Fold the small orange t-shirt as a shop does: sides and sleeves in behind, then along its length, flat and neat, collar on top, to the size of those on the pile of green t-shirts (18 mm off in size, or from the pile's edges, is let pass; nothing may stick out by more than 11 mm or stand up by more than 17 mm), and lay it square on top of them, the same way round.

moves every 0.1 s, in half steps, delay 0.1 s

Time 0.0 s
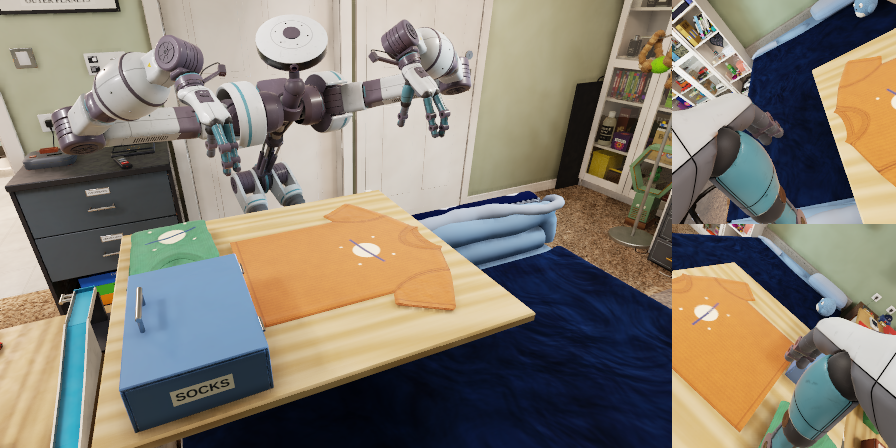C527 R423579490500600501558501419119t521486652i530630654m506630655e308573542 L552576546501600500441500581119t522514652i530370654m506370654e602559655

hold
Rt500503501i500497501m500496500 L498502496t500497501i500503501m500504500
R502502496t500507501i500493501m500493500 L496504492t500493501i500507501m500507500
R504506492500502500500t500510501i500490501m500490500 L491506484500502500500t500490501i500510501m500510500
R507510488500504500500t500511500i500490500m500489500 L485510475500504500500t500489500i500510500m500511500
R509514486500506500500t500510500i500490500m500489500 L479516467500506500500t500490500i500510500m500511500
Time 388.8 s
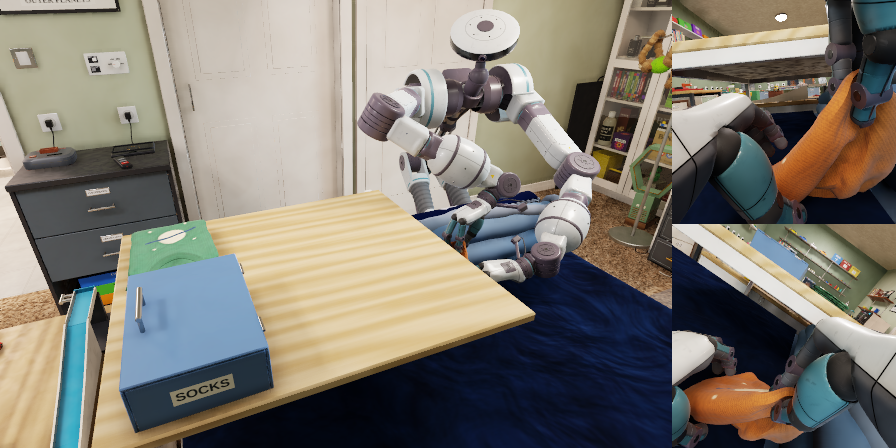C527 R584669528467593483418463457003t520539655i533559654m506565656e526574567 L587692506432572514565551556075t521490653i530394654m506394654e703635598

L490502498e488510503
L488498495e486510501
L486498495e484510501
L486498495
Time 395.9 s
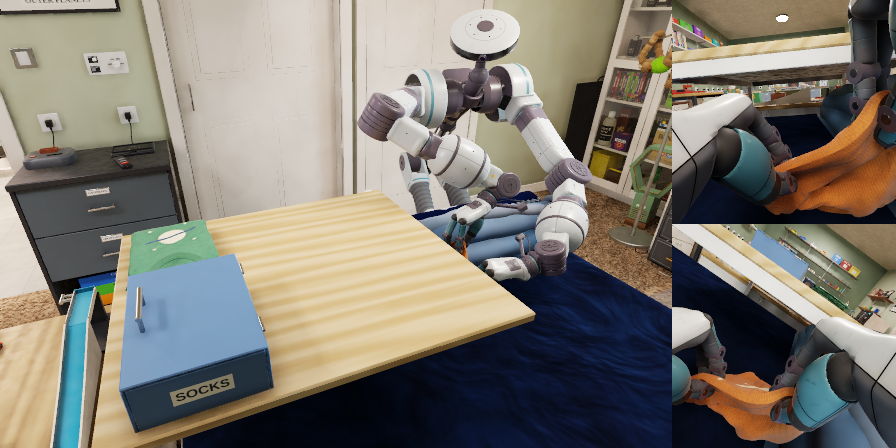C527 R584669528467593483418463457003t520539655i533559654m506565656e526575567 L588687501432572514566551556002t522456654i530433655m505435656e699641600

hold
L500496500
hold
L502498500
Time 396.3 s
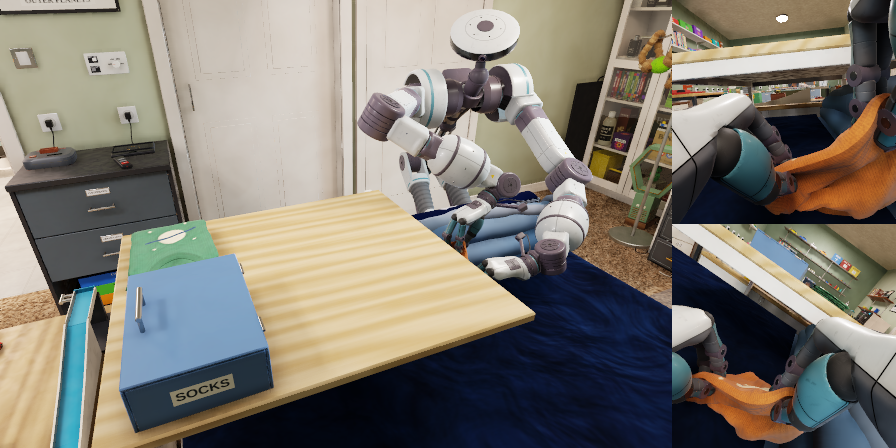C527 R584669528467593483418463457003t520539655i533559654m506565656e526575567 L588686501432572514566551556002t522456654i530433655m505435656e699641600

L502498500
hold
L500498500
L500498500
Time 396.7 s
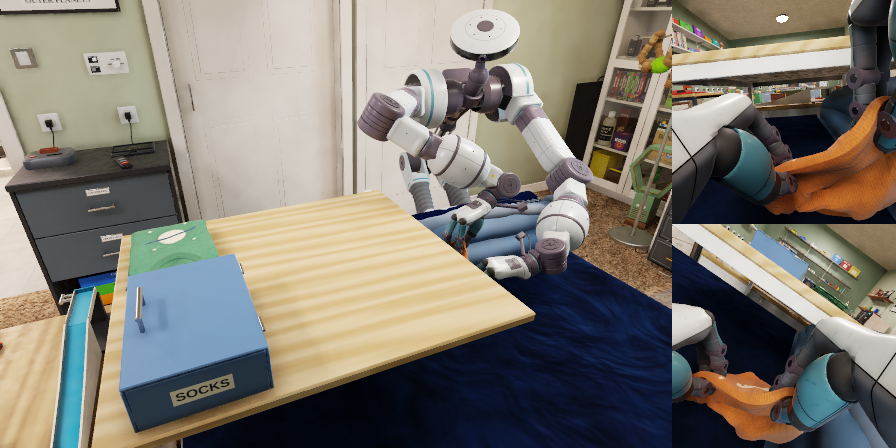C527 R584669528467593483418463457003t520539655i533559654m506565656e526575567 L588685501432572514566551556002t522456654i530433655m505435656e699641600

hold
hold
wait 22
L500498500498502498500
R498500500 L500494498496502496500
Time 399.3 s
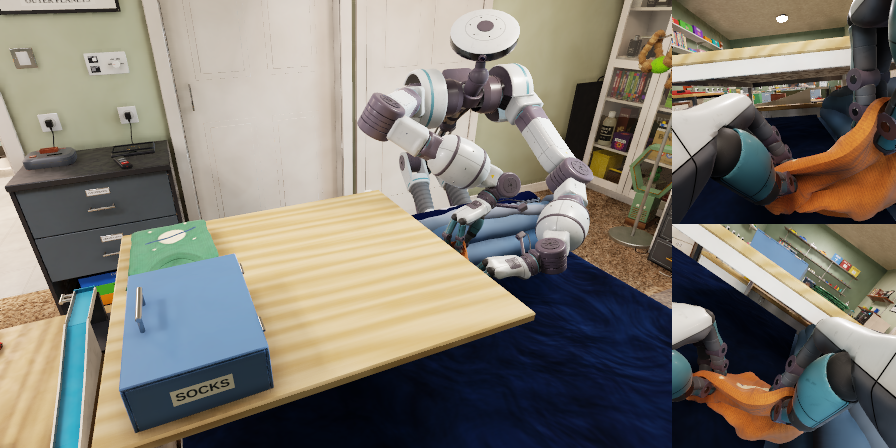C527 R584669528467593483418463457003t520539655i533559654m506565656e526575567 L588685501432572514566551556002t522456654i530433655m505435656e699640599

R496500500500498498500 L502490498496504496500
R496498502 L504488496494506494500
R496498502500498498500 L502484496492506492500
R496498500500496498500 L502482496492506490500
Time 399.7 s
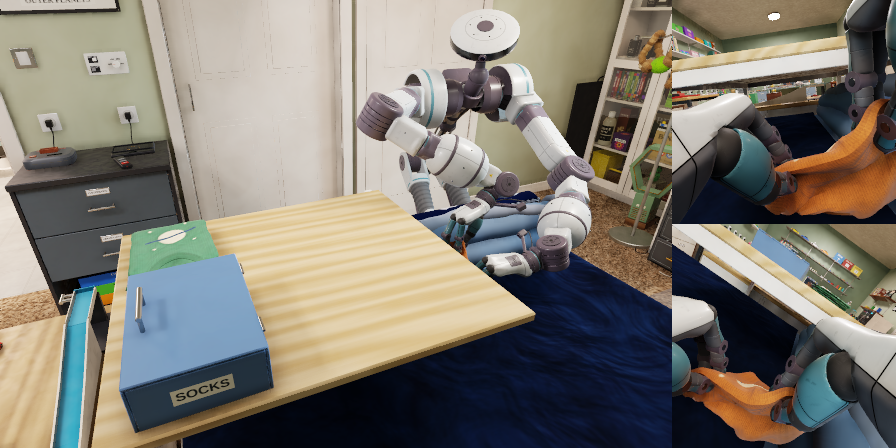C527 R583669529468593482418464456003t520539655i533559654m506565656e525574567 L589683500435575514570550551002t522456654i530433655m505435656e699638598

R494496500500496496500 L504482496493508488500
R494494502 L504478494491508488500e503460482
R496494502498498496500 L504476496491510488500
R496496502498496496500 L504474496491510486500
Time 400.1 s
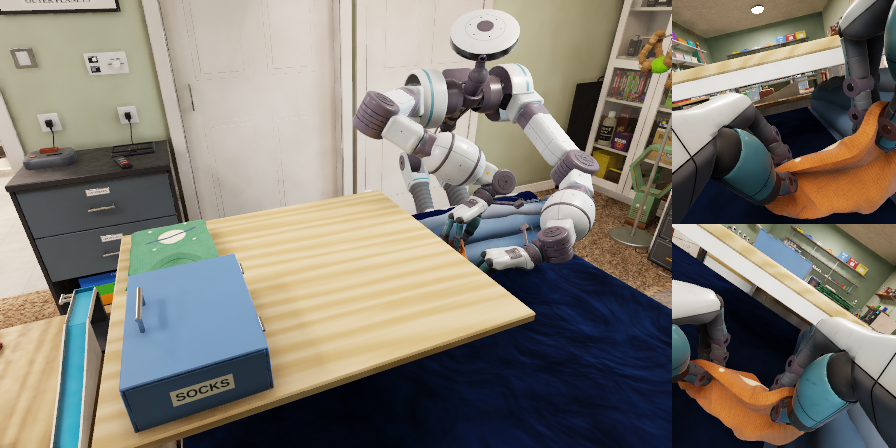C527 R582668529471594482418466455003t520539655i533559654m506565656e522573569 L590679500443581512576547544002t522456654i530433655m505435656e700632595

R496494502 L504474496491510486500
R494492502500496498500 L502472496489508485500
R496492500500496496500 L504474496489508487500
R496492500500496496500 L504472498491510488500
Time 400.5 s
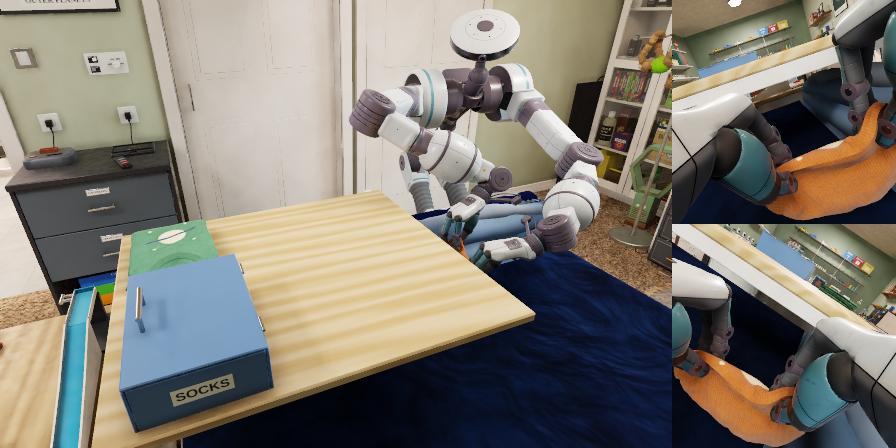C527 R581667529474594480418467452003t520539655i533559654m506565656e520572570 L591674499452587509583542536002t522456654i530433655m505435656e700624592

R498492502 L504472498491510488500
R498490502500496498500 L502470498491510486500
R498490502500496496500 L504470498491510486500e501454488
R498488500 L502468498489510485500e501454488
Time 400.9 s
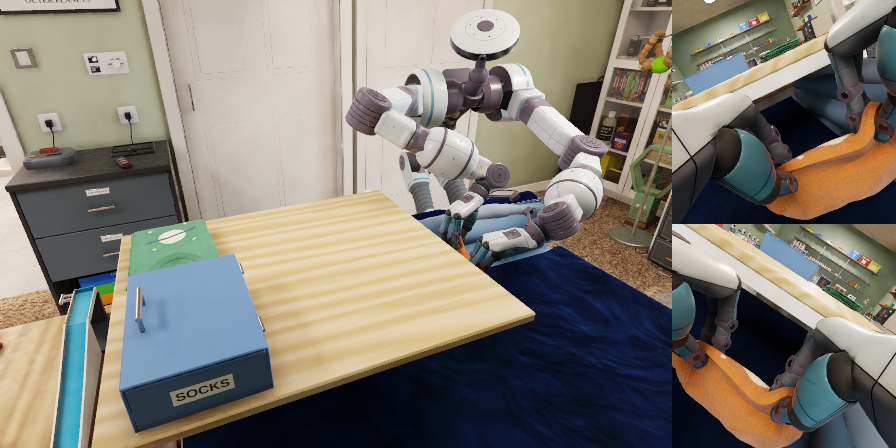C527 R581665529476595479419469450003t520539655i533559654m506565656e517571572 L592668498461592506589536527002t523456654i530433655m505435656e700617590

R498490502500498496500 L502470498491508488500e500460490
R500488500500496496500 L502470500492506490500e500464492
R498486500502496496500 L504470500496504492500
R500482500 L504466500498502492500
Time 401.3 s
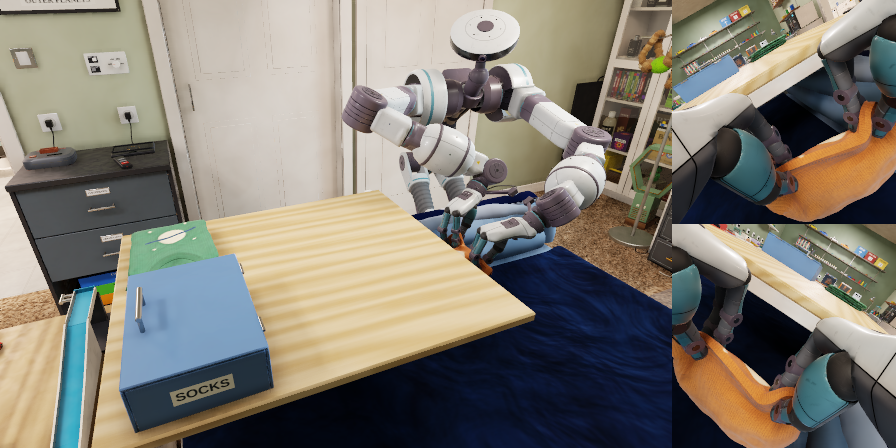C527 R581662529480596479419471449003t520539655i533559654m506565656e514570574 L593662498469595501593530520002t523456654i530433655m505436655e701608588

R500480502504498496500 L506468500
R500476500504498496500 L506464498500500496500
R500472500504498496500 L506464498500500494500
R502466500502498496500 L504464498502500494500e500462496
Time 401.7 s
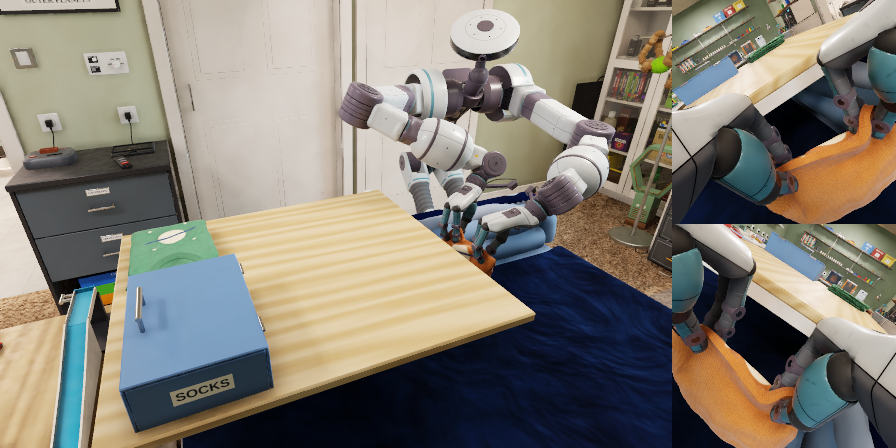C527 R581658529482597481419475447003t520539655i533559654m506565656e511567576 L594655498473596501595526519002t523457654i530433655m505436655e702603587

R502464502504498496500 L504464498502500494500
R502462502504496496500 L504462498
R502460500504496496500e491468514 L504460500500500496500
R502458502504498496500e495456514 L506460500500500494500
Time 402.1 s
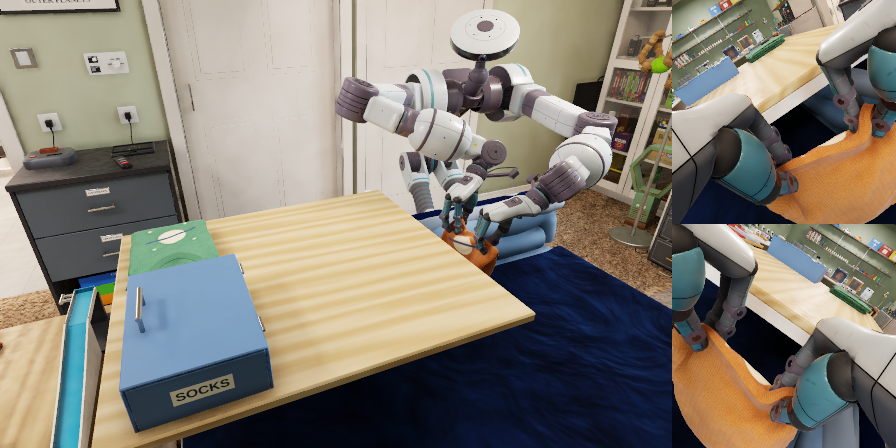C527 R581650529486597483419478445003t520539655i533559654m506565656e508564578 L595648498477597502595523520002t523457654i530433655m505436655e702596586

R504454502504498496500e495460514 L506458500
R504454502 L506460500500500496500
R502458500504498498500 L506462498500500496500
R502460500504498498500e493468514 L504466498500500496500
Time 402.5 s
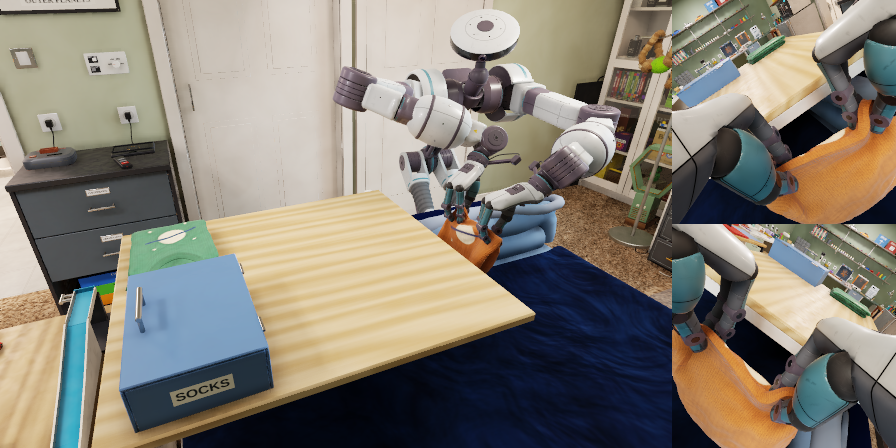C527 R582641529488598485420481444003t520539655i533559654m506565656e507556581 L596639498480598502596519520002t523457654i530433655m505436655e702589586

R502464500502498496500e499454516 L504470498502500496500
R504468502502498498500 L504474500502500496500
R504474502502498498500 L504476500
R502482500 L502486500500500498500
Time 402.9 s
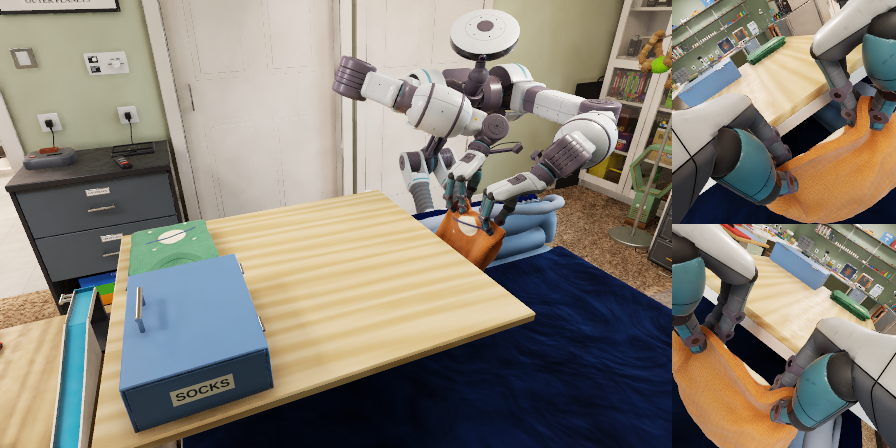C527 R583633530490599486420484442003t520538655i533559654m506565656e506549584 L597633498483598503597517520002t523457654i530433655m505436655e702584586

R500490500 L500492498
L500496498
hold
hold
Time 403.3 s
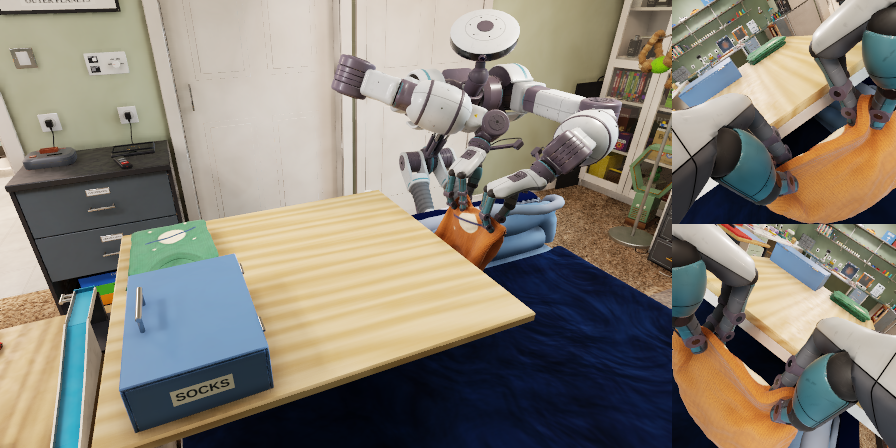C527 R583631529491599486420484442003t520538655i533559654m506565656e506548585 L597632498483599503597516520002t523457654i530433655m505436655e702583585

hold
R500500500
hold
hold
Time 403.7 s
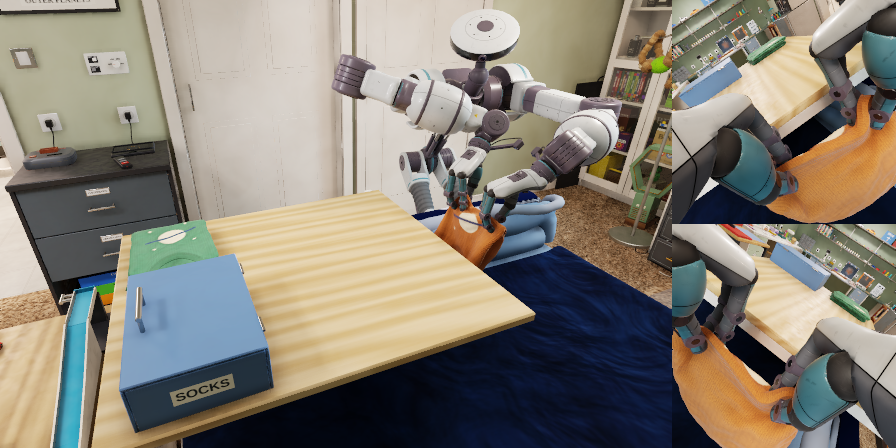C527 R583631529491599486420484442003t520538655i533559654m506565656e506548585 L597632498483599503597516520002t523457654i530433655m505436655e702583586

hold
hold
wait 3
R498500502502498500500 L500498500500498498500
R498498502502496500500 L502498502500496498500
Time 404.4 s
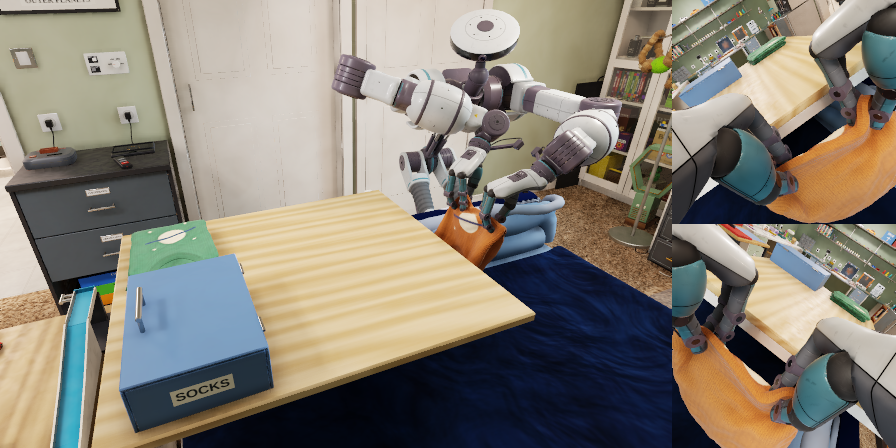C527 R583631529491599486420484442003t520538655i533559654m506565656e506548585 L597632498483599503597516520002t523457654i530433655m505436655e702583586

R496498502502494500500 L504496504500494498500
R496498502500492500500 L506498504500492500500e518482505
R494496500500488498500 L508496504500488500500e524478507
R492494500500484498500 L508494506500484498500
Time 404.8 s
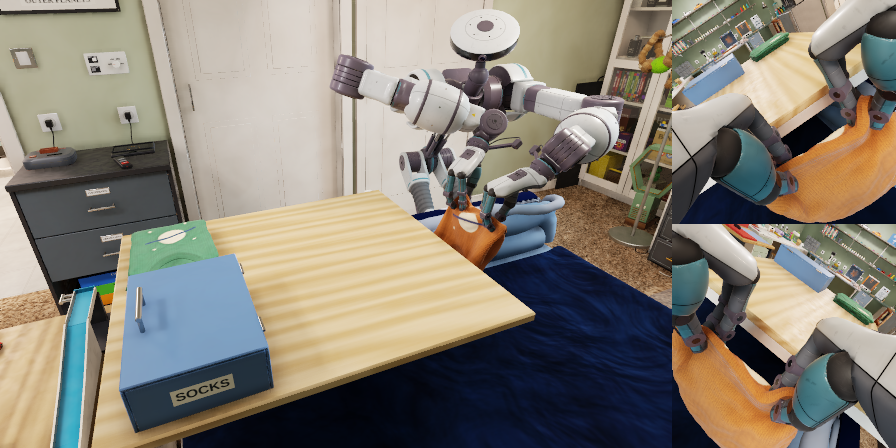C527 R583631529491599487422485439003t520538655i533559654m506565656e504548586 L598631499484599502596515524002t523457654i530433655m505436655e704581586

R490492500500482498500 L510492510500482498500
R490492500502480498500 L511492513500480498500
R490490500502478498500 L513492515502478500500
R490488498500476500500 L513488515502478500500
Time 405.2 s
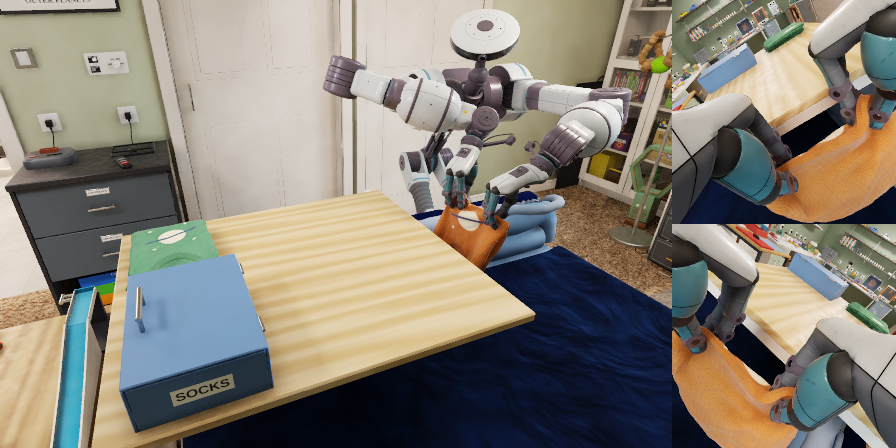C527 R581630529494599486430486430003t520538655i533559654m506564656e498548590 L600630500485599500592514536002t523457654i530433655m505436655e710575588

R490486498500474498500 L513488517502478498500
R490486498502474498500 L513486517502476498500e523440517
R490484498502476498500 L513484517502476498500e519434519
R492482496500476498500 L513482517500478498500m502512494e515434521
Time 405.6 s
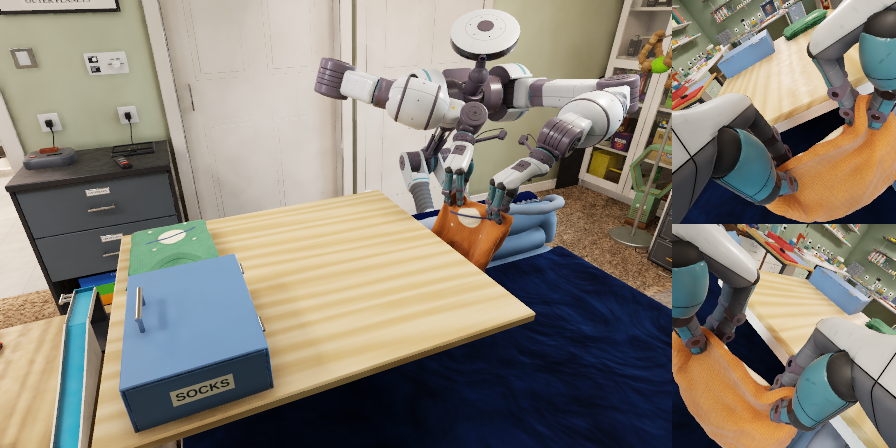C527 R579628529498599487444488418003t521538655i533559654m506564656e490551597 L603628504486599499585513552002t523457654i530434655m505436655e716565591

R494480496500478498500 L513480517500478498500e509432520
R494478496500478500500t504539486 L511482517502480498500e503434520
R496476496500480500500 L511476515502480498500
R498474496502480498500 L511476515502482498500
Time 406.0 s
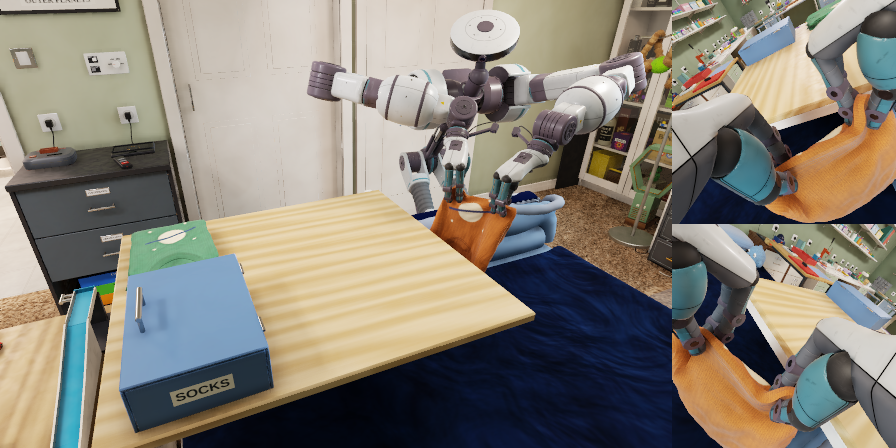C527 R578624528500599487457488410003t521538655i533559654m506564655e484553603 L605624507487599497575512565002t523457654i530434655m505436655e718551595

R498470496502480498500i496484492 L511472515502482500500e507454520
R498468496500480498500m501488494 L511470515502482500500e511470517
R500466496500482500500i497483492 L511466515500482498500e515480515
R500464496500484500500i501482492 L511464515500484498500e515482515
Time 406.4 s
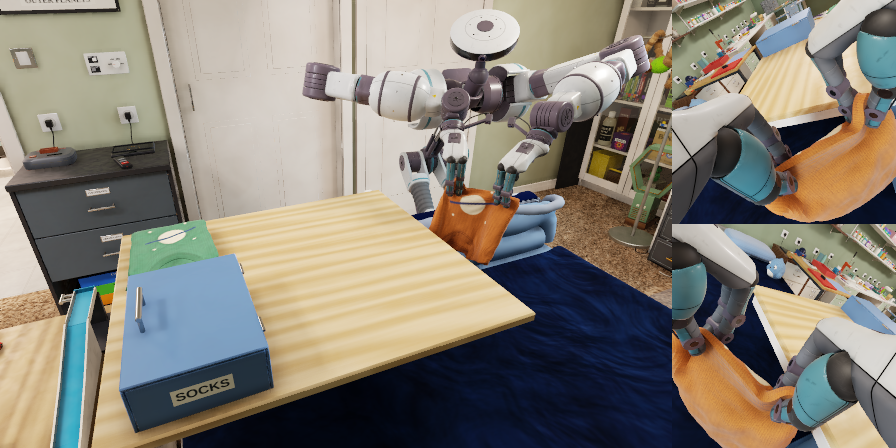C527 R578618527503599488470490405003t519539655i527561654m506564655e479554608 L608618510487599496566511575002t522457654i530434655m506436655e719541599

R502464496500484500500 L511464515502484500500e509472516
R502464496502484498500 L511464515502484500500e505466518
R502460496502484498500 L511460513500484498500e507476514
R502460496500484500500 L511462515502486498500e515490513
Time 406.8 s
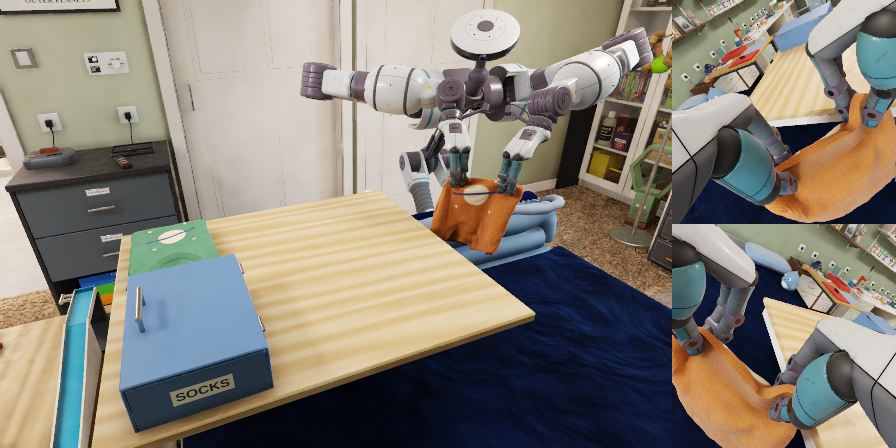C527 R579610526505599489482490402003t521540655i531562655m507564656e477554612 L610610513488599495556511582002t522457654i530434655m506436655e722535603

R504460496500484500500 L511460515502486498500e518500509
R506462496502484500500 L511462515502486498500e518504507
R506460496502486500500 L509462512500486500500e514496509
R504460496500486500500 L509460512500486500500e512492511
